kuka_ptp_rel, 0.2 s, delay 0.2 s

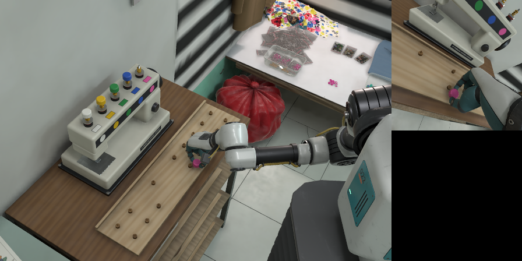R joints -16 26 107 -4 -64 54, 353 -412 35, 0 0 -100, 77 -64 0, 10, tips 15 28 124, 16 63 125, 7 44 67, -10 40 60, -21 40 54. Torso joints 390. Base. Camera 439 495 1207, -5 -66 -75, -100 0 7

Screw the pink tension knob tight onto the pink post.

PTP_REL {A1 0.67, A2 9.09, A3 1.62, A4 9.92, A5 1.37, A6 -3.03}
GRIP(0.0)
SET_middle({middle_x 0.0, middle_y 0.0, middle_z -1.0})
SET_little({little_x -0.4, little_y 0.8, little_z -1.2})
